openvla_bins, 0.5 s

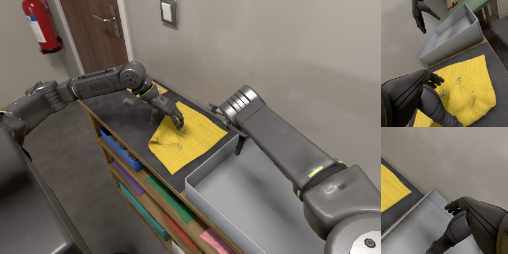R 156 40 600, -1 73 69, 71 -48 52, 81, tips 13 -10 103, 18 89 104, 3 90 105, -11 90 102, -24 88 86. L -86 -7 782, -2 72 70, -97 -17 15, 81, tips 13 11 103, 18 -89 104, 4 -90 105, -11 -90 102, -23 -86 87. Base. Camera 1402, 1 -72 -69

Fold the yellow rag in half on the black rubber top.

128 128 128 128 128 128 255 128 128 128 128 128 128 128 128 128 128 128 128 128 128 128 132 134 123 128 131 132 255 128 128 128 128 128 128 128 128 128 128 128 128 128 128 128 128 128 128
